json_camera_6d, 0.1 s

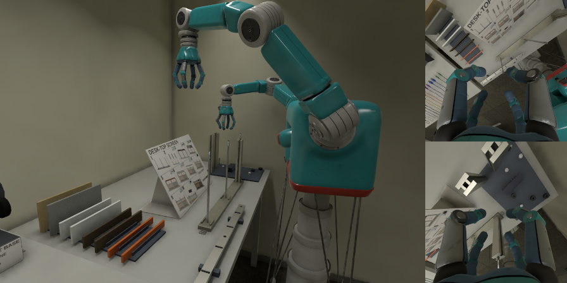R 77 -84 1354, -3 98 19, 94 10 -34, 50, tips 0 -32 123, 32 0 123, 0 32 123, -32 0 123. L -86 -201 818, -3 98 19, 25 -18 95, 50, tips 0 31 123, 32 0 123, 0 -32 123, -32 0 123. Base. Camera 477, 3 -98 -19
{"right": {"position": [0.077, -0.084, 1.354], "rotation": [0.353, -0.171, 0.920, 0.935, 0.098, -0.340], "gripper": 0.050, "thumb": [0.000, -0.032, 0.123], "index": [0.032, 0.000, 0.123], "middle": [0.000, 0.032, 0.123], "ring": [-0.032, 0.000, 0.123]}, "left": {"position": [-0.086, -0.201, 0.818], "rotation": [-0.968, -0.076, 0.239, 0.249, -0.177, 0.952], "gripper": 0.050, "thumb": [0.000, 0.031, 0.123], "index": [0.032, 0.000, 0.123], "middle": [0.000, -0.032, 0.123], "ring": [-0.032, 0.000, 0.123]}, "base": [0.000, 0.000, 0.000]}

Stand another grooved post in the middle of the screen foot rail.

{"right": {"position": [0.056, -0.087, 1.397], "rotation": [0.354, -0.175, 0.919, 0.935, 0.101, -0.340], "gripper": 0.050, "thumb": [0.000, -0.032, 0.123], "index": [0.032, 0.000, 0.123], "middle": [0.000, 0.032, 0.123], "ring": [-0.032, 0.000, 0.123]}, "left": {"position": [-0.086, -0.201, 0.817], "rotation": [-0.968, -0.075, 0.239, 0.249, -0.177, 0.952], "gripper": 0.050, "thumb": [0.000, 0.032, 0.123], "index": [0.031, 0.000, 0.123], "middle": [0.000, -0.031, 0.123], "ring": [-0.031, 0.000, 0.123]}, "base": [0.000, 0.000, 0.000]}
